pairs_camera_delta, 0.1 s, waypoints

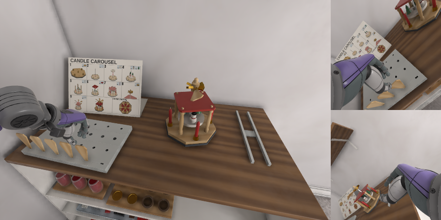R 504 129 322, -87 -13 48, 47 -53 71, 15, tips 15 26 125, 15 68 126, 7 43 74, -10 41 66. L -296 94 502, -20 77 60, -28 54 -79, 19, tips 15 -30 124, 24 -64 125, 7 -64 125, -10 -40 66. Base. Head 9 36. Camera 1314, 0 -81 -59

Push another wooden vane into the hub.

R: position x=+0 y=+0 z=+0 rotation rx=-0.1 ry=+0.4 rz=+0.3 grip=-1 thumb thumb_x=+0 thumb_y=+0 thumb_z=+0 index index_x=+0 index_y=+0 index_z=+0 middle middle_x=+0 middle_y=+1 middle_z=-1 ring ring_x=+0 ring_y=+0 ring_z=-2 | L: position x=-1 y=+17 z=+11 rotation rx=+0.1 ry=-2.5 rz=-0.9 grip=-1 thumb thumb_x=+0 thumb_y=+0 thumb_z=+0 index index_x=+0 index_y=+1 index_z=+0 ring ring_x=+0 ring_y=+0 ring_z=-1 | base forward=+0 left=+0 turn_left=+0.0 | head pan=+0.2 tilt=+0.1
